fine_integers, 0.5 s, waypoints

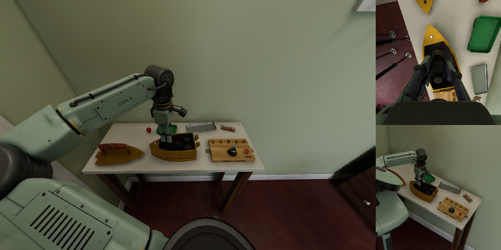R 558 253 129, -1 0 -100, 97 23 0, 32. Base. Camera 235 31 520, 70 28 -66, 37 -93 0
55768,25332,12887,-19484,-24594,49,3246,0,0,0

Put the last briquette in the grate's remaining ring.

55764,25356,11668,-19513,-24583,32,2796,-30,13,1
